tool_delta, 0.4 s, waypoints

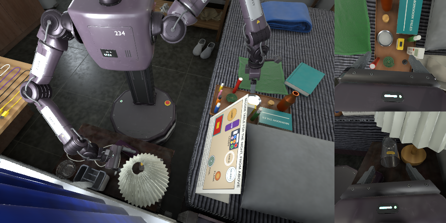R -198 908 246, 83 56 -6, -8 0 -100, 90. L 446 720 607, 28 96 -9, -31 0 -95, 110. Base. Camera 973, -1 86 51, 100 1 0

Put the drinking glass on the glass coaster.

R501500555499500501500 L500500500 B500500500
